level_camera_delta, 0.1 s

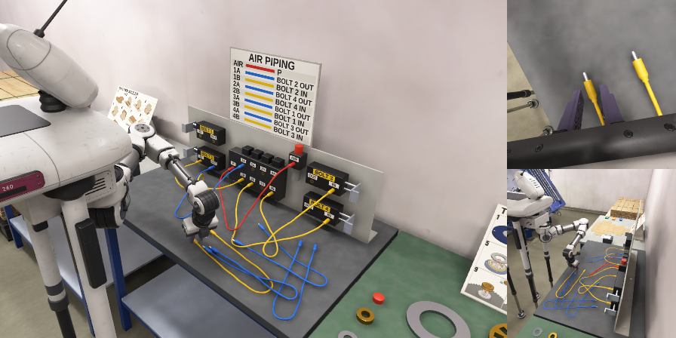R -175 828 1058, -23 91 36, 86 1 52, 26. Base. Camera 1705, 2 46 89, 100 -4 0

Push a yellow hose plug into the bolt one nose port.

R498510504500500500500
